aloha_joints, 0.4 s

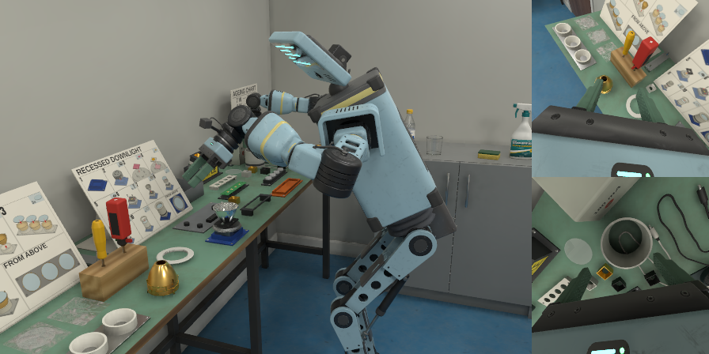R joints 107 64 -71 67 82 -94 -139, 553 -556 121, 4 0 -100, -63 -78 -2, 110. L joints 18 88 29 125 -126 86 64, 480 524 277, 63 41 -65, 55 -84 0, 60. Torso joints 392. Base. Camera 34 1678 647, 20 -94 -29, -98 -19 -3
[0.319, 1.533, 0.500, 2.182, -2.194, 1.495, 1.109, 0.54, 1.868, 1.110, -1.242, 1.171, 1.425, -1.646, -2.426, 1.00, 0.392, 0.000, 0.000, 0.000]

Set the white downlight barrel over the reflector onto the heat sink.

[0.318, 1.533, 0.499, 2.182, -2.193, 1.495, 1.109, 0.54, 1.893, 1.077, -1.263, 1.050, 1.421, -1.664, -2.471, 1.00, 0.392, 0.000, 0.000, 0.000]
